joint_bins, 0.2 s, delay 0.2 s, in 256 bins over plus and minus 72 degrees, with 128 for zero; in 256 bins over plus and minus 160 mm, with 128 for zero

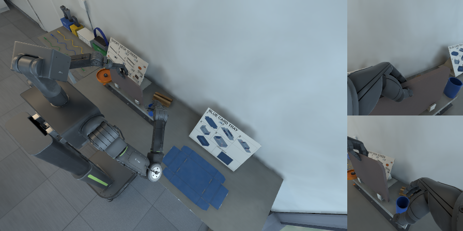R joints 6 43 -14 127 61 -65 33, 424 -139 292, -15 55 -82, 97 26 -1, 51, tips 12 7 104, 18 71 105, 4 71 105, -10 72 102, -23 74 92. L joints 23 56 -32 124 58 -50 54, 471 133 325, -4 -62 -78, -99 11 -4, 7, tips 12 -27 105, 14 -46 106, 3 -46 105, -10 -44 102, -23 -42 92. Torso joints 851. Base. Camera 2 -531 1251, 43 22 -87, 63 -77 12

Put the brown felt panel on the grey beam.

128 128 128 128 128 128 128 162 128 128 128 128 128 128 128 128 128 128 128 128 128 128 128 127 128 127 127 127 129 127 0 128 128 128 128 128 128 128 128 128 128 128 128 128 128 128 128 128 128 128
